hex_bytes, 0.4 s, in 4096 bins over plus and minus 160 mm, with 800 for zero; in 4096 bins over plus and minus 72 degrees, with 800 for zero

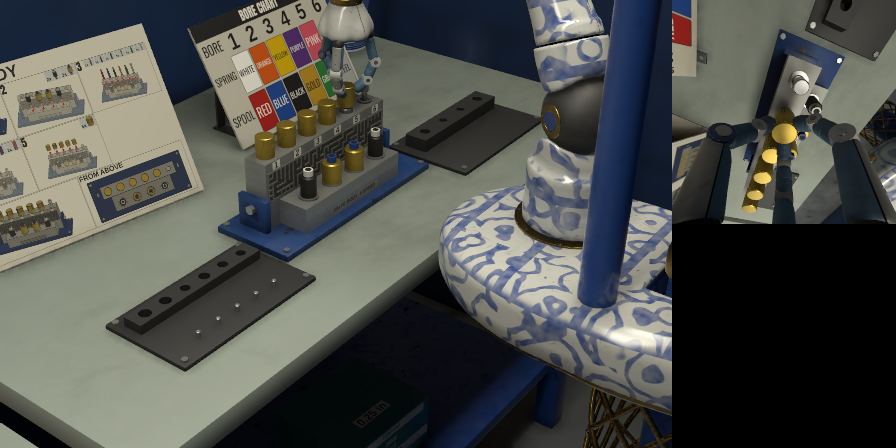R 11 760 1709, -1 100 0, 66 1 -75, 23, tips 0 -20 146, 18 10 146, -16 9 146. Base. Camera 938, 0 52 86, 100 1 0

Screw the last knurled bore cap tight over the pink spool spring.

80080087D800800800F13800800800800800800800800800800800800
